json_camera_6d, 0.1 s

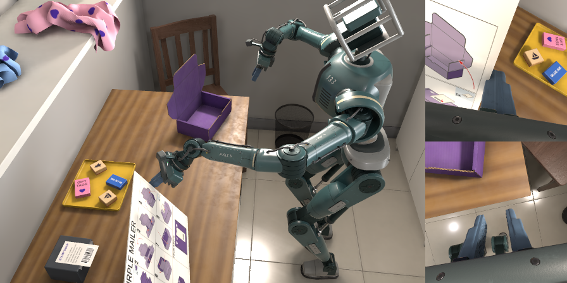R 187 -291 1795, -32 67 67, 13 -67 73, 28. L -207 149 1341, -73 61 31, -25 -65 71, 0. Base. Camera 2009, -2 -73 -68
{"right": {"position": [0.187, -0.291, 1.795], "rotation": [-0.939, -0.320, -0.129, 0.129, -0.673, 0.728], "gripper": 0.028}, "left": {"position": [-0.207, 0.149, 1.341], "rotation": [-0.638, -0.444, -0.629, -0.251, -0.653, 0.715], "gripper": 0.000}, "base": [0.000, 0.000, 0.000]}

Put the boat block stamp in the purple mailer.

{"right": {"position": [0.187, -0.291, 1.795], "rotation": [-0.939, -0.320, -0.129, 0.129, -0.673, 0.728], "gripper": 0.028}, "left": {"position": [-0.206, 0.156, 1.334], "rotation": [-0.638, -0.444, -0.629, -0.253, -0.651, 0.716], "gripper": 0.000}, "base": [0.000, 0.000, 0.000]}
